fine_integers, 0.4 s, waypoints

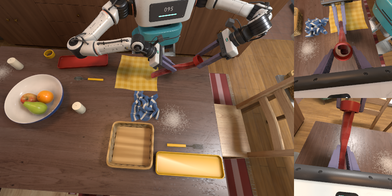R 381 -12 126, 23 73 -64, 96 -30 0, 18. L 419 100 203, -17 -55 -82, -96 29 0, 61. Base. Camera 815 -285 754, -41 12 -90, 24 97 2
38096,-1187,12615,-19855,-14680,-9296,1816,41850,10030,20273,15489,-20937,4912,6102,0,0,0

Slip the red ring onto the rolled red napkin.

38129,-1104,12693,-19852,-14612,-9227,1219,41880,10594,19209,15484,-20930,4921,5530,41,0,0
